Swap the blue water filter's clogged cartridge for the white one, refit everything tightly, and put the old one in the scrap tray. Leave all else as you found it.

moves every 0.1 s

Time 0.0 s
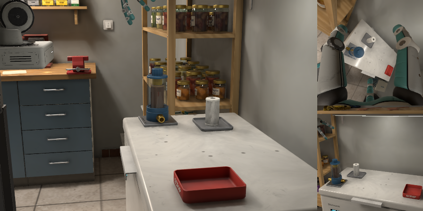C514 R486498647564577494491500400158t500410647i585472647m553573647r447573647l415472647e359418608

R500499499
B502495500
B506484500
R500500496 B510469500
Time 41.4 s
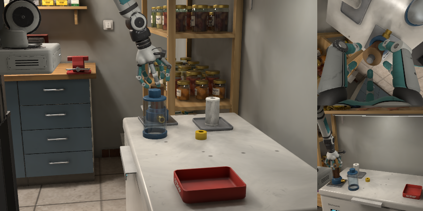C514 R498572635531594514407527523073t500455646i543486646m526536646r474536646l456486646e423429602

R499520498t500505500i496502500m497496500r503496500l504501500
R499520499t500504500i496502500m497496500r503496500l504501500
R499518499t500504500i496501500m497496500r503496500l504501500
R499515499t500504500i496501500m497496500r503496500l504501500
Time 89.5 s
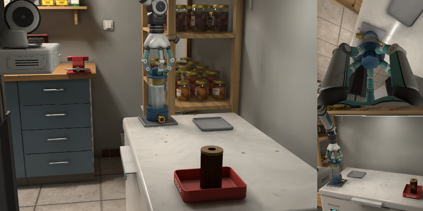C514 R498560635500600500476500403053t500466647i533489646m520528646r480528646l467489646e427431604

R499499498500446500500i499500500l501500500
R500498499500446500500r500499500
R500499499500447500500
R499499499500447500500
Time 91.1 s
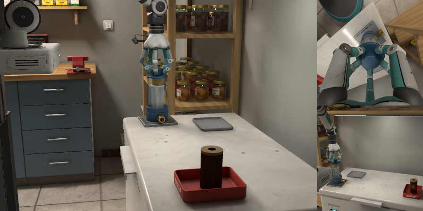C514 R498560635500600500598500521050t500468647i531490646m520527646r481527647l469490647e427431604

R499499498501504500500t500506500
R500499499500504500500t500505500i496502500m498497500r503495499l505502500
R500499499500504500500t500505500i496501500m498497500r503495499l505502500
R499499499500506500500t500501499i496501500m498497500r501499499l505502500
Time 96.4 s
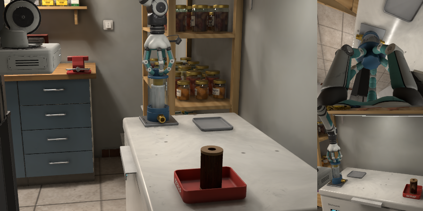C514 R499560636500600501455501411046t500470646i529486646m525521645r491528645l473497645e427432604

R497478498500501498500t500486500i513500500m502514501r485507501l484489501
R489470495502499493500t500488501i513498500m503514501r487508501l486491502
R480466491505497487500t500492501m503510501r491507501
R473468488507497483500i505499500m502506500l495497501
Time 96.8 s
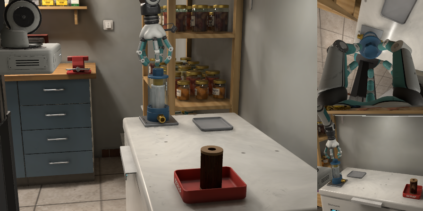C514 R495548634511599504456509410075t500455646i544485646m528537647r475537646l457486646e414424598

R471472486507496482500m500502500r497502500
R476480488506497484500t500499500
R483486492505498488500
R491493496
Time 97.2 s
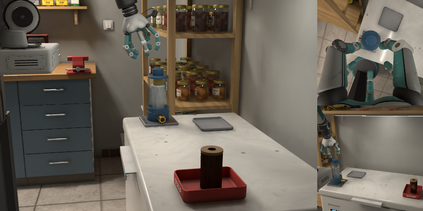C514 R485539630534593514465527410080t500452647i546485646m528539647r472539646l455485647e391418588

hold
R501500499500500500500
hold
hold
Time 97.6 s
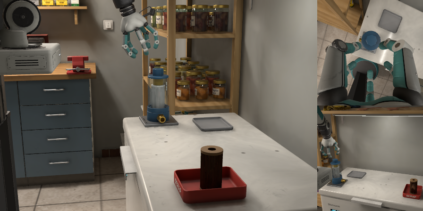C514 R485538630535593515465528410080t500452647i546485646m528539647r472539646l455485647e390418587

hold
hold
hold
hold
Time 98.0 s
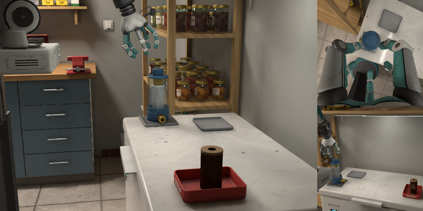C514 R485538630535593515465528410080t500452647i546485646m528539647r472539646l455485647e390418587

hold
hold
hold
hold
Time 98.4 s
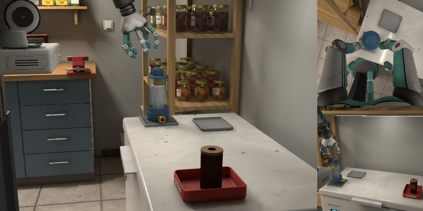C514 R485538630535593515465528410080t500452647i546485646m528539647r472539646l455485647e390418587

done
